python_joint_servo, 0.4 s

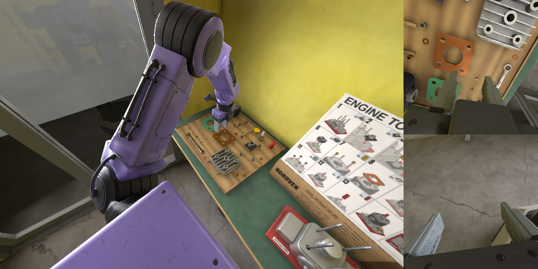R joints 17 27 53 52 -59 -52 37, -100 -287 486, -82 0 -57, 0 100 0, 94. L joints 141 4 -15 100 22 -49 -99, 503 356 959, 0 1 -100, -100 3 0, 42. Torso joints 776. Base. Head 48 50. Camera 102 57 1487, 43 47 -77, 74 -68 0
right.servo_j([0.289, 0.473, 0.920, 0.909, -1.037, -0.903, 0.646])
right.gripper.move(0.094)
left.servo_j([2.461, 0.065, -0.255, 1.743, 0.378, -0.851, -1.731])
left.gripper.move(0.042)
torso.move(0.776)
base.move(0.000, 0.000, 0.000)
head.move(0.829, 0.872)

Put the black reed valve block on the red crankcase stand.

right.servo_j([0.290, 0.473, 0.919, 0.911, -1.038, -0.903, 0.648])
left.servo_j([2.231, -0.069, -0.082, 1.407, 0.403, -0.968, -1.649])
